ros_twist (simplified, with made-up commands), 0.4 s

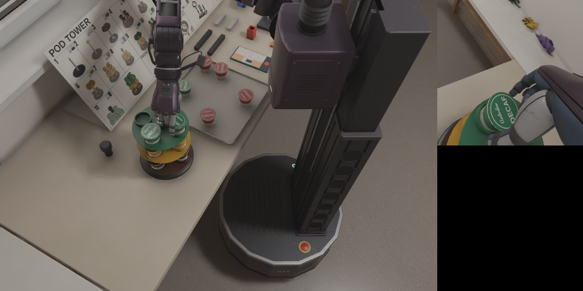R 371 102 200, -3 2 -100, 13 99 2, 40, tips 12 3 105, 13 75 106, 5 36 60, -8 34 53, -18 33 47. Base. Camera 261 708 999, 0 -55 -83, -100 0 0

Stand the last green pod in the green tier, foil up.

twist: {linear: {x: 0.000, y: -0.092, z: 0.127}, angular: {x: 0.00, y: 0.00, z: 0.04}}
gripper: {position: 0.040}
thumb: {thumb_x: 0.000, thumb_y: 0.000, thumb_z: 0.000}
index: {index_x: 0.000, index_y: 0.000, index_z: 0.000}
middle: {middle_x: 0.000, middle_y: 0.000, middle_z: 0.000}
ring: {ring_x: 0.000, ring_y: -0.002, ring_z: 0.004}
little: {little_x: 0.000, little_y: 0.000, little_z: 0.002}
cmd_vel: {linear: {x: 0.000, y: 0.000}, angular: {z: 0.000}}
